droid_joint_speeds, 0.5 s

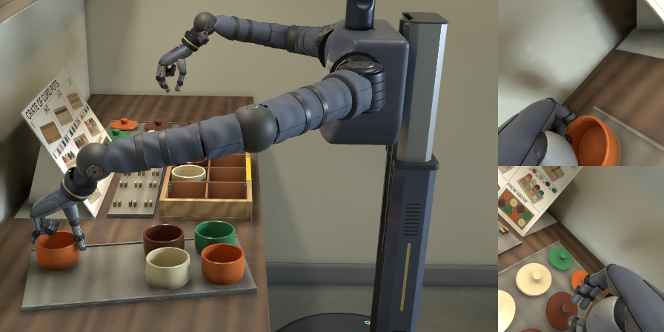R joints 54 73 -45 100 75 -65 12, 557 -407 153, 1 1 -100, 98 19 1, 15, tips 15 32 125, 24 61 125, 6 62 125, -10 40 66, -21 39 60. L joints 85 46 -99 42 113 -44 -27, 711 454 58, 0 1 -100, -97 25 0, 65, tips 15 8 124, 15 -100 126, 7 -43 74, -10 -40 66, -21 -39 59. Torso joints 656. Base. Camera 327 1789 762, -1 -93 -37, -100 0 2

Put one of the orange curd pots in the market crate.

[0.00, 0.00, 0.00, 0.00, 0.00, 0.00, 0.00, 0.84, 0.000, 0.000, 0.000, 0.000, 0.000, 0.000, 0.000, 0.000, 0.000, 0.000, 0.000, 0.000, 0.000, 0.000, 0.000, 0.00, 0.00, 0.00, -0.01, 0.00, 0.00, -0.01, 0.40, 0.000, -0.011, -0.001, 0.000, 0.002, 0.001, 0.000, 0.000, 0.000, 0.000, 0.000, 0.000, 0.000, 0.000, 0.000, 0.000, 0.000, 0.000, 0.000]
